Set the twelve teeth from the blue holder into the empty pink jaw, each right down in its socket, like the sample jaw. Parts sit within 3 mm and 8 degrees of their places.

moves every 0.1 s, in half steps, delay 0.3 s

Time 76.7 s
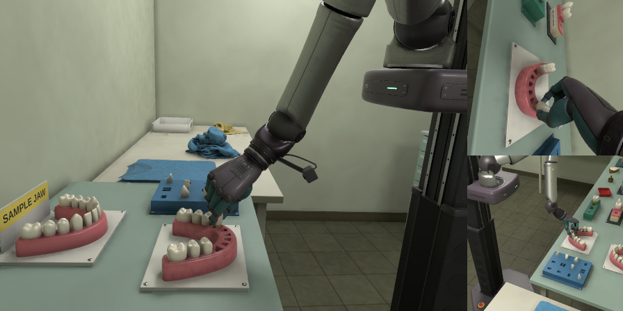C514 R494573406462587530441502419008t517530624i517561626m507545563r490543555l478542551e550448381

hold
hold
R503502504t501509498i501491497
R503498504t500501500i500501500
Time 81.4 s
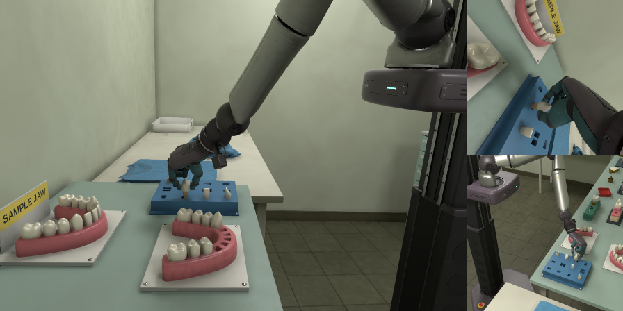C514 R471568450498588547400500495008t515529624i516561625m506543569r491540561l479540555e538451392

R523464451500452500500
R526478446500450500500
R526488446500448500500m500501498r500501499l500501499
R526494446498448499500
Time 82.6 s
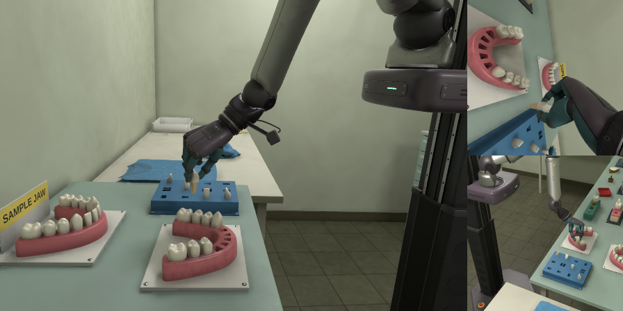C514 R480558427466588533431500428009t515529624i516562626m506545563r490543556l478541551e539432401

R524500449498450499500
R524500449498450499500
R524498449498448499500
R524498449498448499500
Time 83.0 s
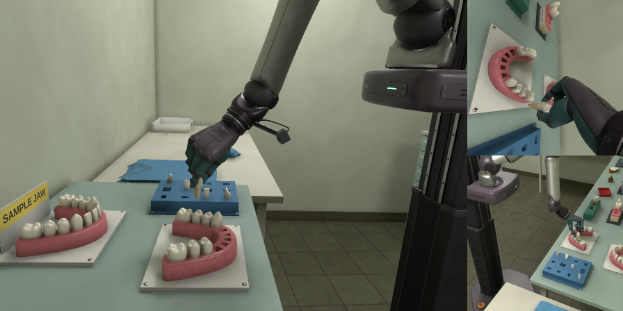C514 R484557418458588523453501411009t515529624i516562626m506545563r490543556l478541551e539432402

R523498451500448500500
R523498451500450500500
R523498451500450500500e500512491
R523498451498450499500
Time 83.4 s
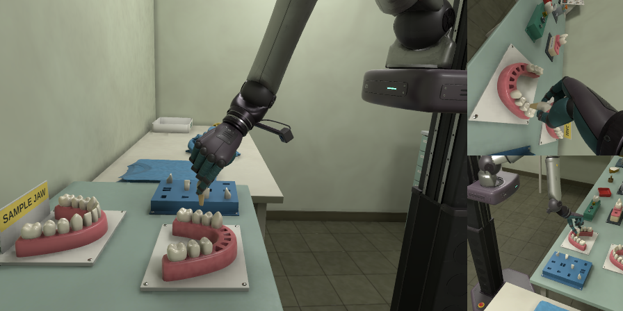C514 R487557408454588508483500401009t515529624i516562626m506545563r490543556l478541551e538432402

R522498450498448499500
R522500450498448499500
R522498450500448500500
R522500450500450500500
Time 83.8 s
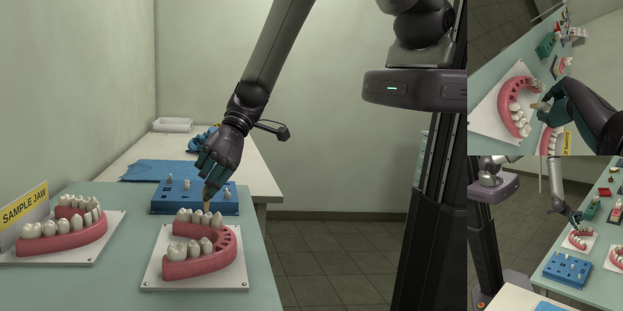C514 R490557401453588497507500400009t515529624i516562626m506545563r490543556l478541551e539433401

R522500450500450500500
R521502452500450500500
R516508461498450499500
R513516471498450499500
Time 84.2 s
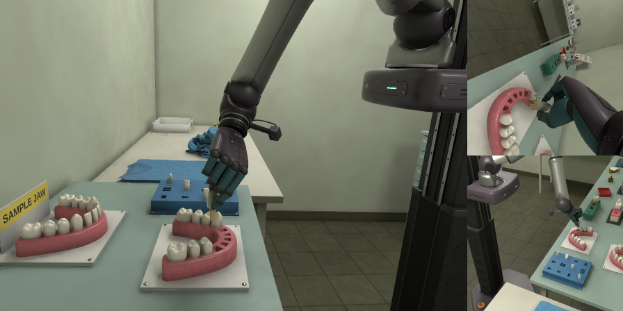C514 R494558392456588484534500406009t515529624i516562626m506545563r490543556l478541551e539434399

R507528486498456499500
R505538496500466500500
R502538501500478500500
R502532501e491538495
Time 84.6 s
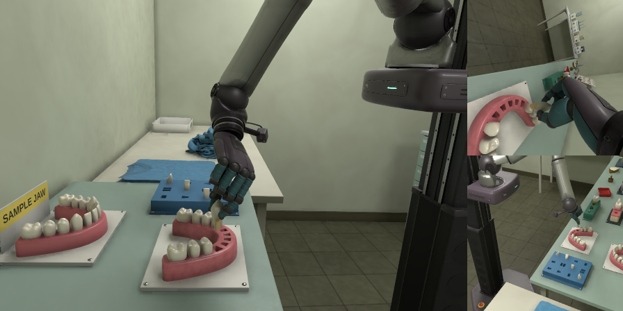C514 R496561386463588472560500420009t515529624i516562626m506545563r490543556l478541551e538439397

R502520501
R504512502
hold
hold
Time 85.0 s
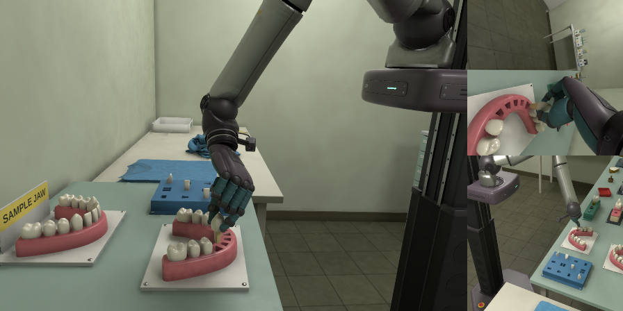C514 R496565385465588469566500425009t515529624i516562626m506545563r490543556l478541551e536445397

hold
R501506503496502500500
R501514503494502499500
R501524503
R501532503
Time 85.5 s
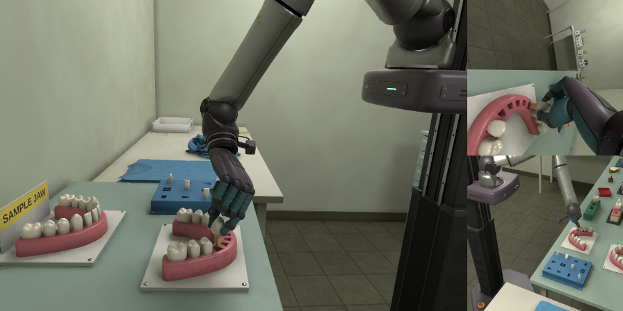C514 R496566385465588469566500424009t515529624i516562626m506545563r490543556l478541551e536446397

R501532503
R503530504
R503526504
R502520501
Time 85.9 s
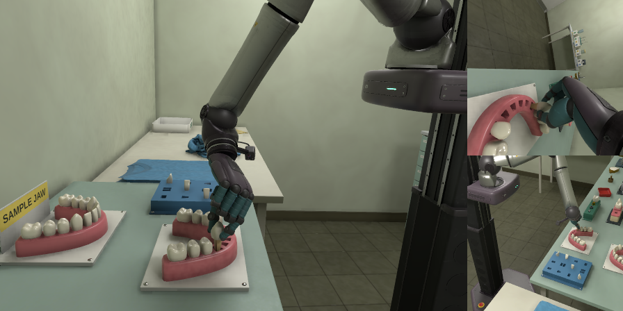C514 R496570385465588467565498424009t515529624i516562626m506545563r490543556l478541551e534450399

hold
hold
Rt502508498i501491497
R501502503t502510498i501489497
